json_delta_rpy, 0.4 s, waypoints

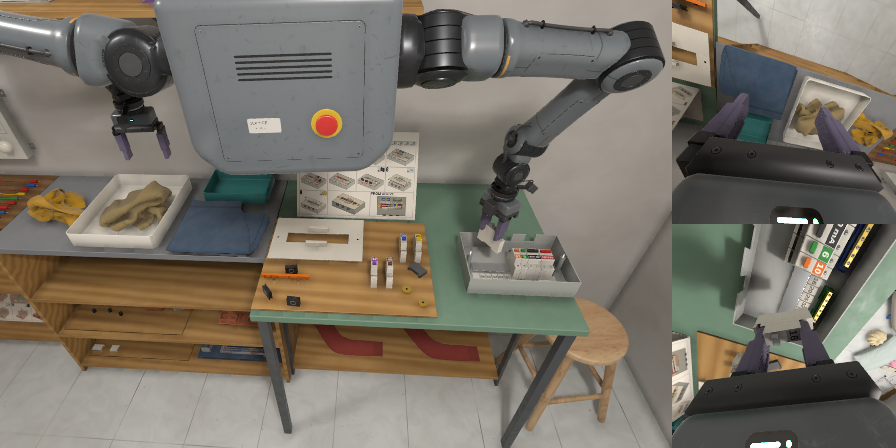R 205 -509 151, 1 1 -100, -90 -44 -1, 44. L 310 436 378, 0 0 -100, 0 100 0, 94. Base. Camera -668 -65 926, 77 0 -64, -2 -100 -3

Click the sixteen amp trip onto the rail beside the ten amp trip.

{"right": {"position": {"x": -12.8, "y": -54.6, "z": -1.3}, "rotation": {"roll": 0.0, "pitch": 0.2, "yaw": -29.3}, "grip": 0.36}, "base": {"forward": 0.1, "left": 0.4, "turn_left": 0.0}}
